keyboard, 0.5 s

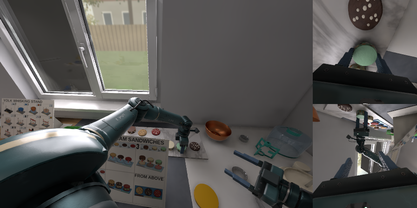R 302 406 240, -63 16 76, -70 30 -65, 80. L 164 591 455, 1 100 0, -7 0 -100, 63. Base. Head 39 30. Camera 618, 0 50 87, 100 0 0

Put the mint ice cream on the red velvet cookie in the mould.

R> a1 f3 w1 L> a1 r9 x4
